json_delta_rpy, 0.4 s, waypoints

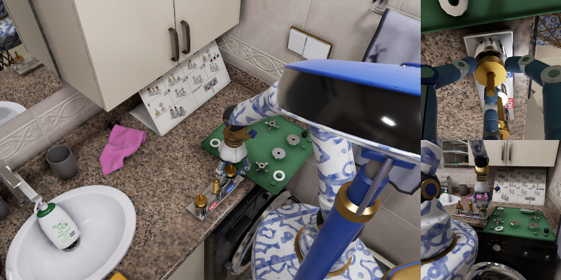R 395 170 69, 0 0 -100, -100 5 0, 37, tips 0 -26 146, 23 14 146, -23 13 146. Base. Camera -260 428 1071, 61 -17 -77, -26 -97 1

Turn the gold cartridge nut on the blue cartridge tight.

{"arm": {"position": {"x": -0.9, "y": 0.6, "z": -0.1}, "rotation": {"roll": 0.0, "pitch": 0.0, "yaw": -6.1}, "grip": 0.19, "thumb": {"thumb_x": 0.0, "thumb_y": 8.7, "thumb_z": -2.6}, "index": {"index_x": -9.2, "index_y": -5.5, "index_z": -3.6}, "middle": {"middle_x": 9.6, "middle_y": -5.2, "middle_z": -3.7}}}
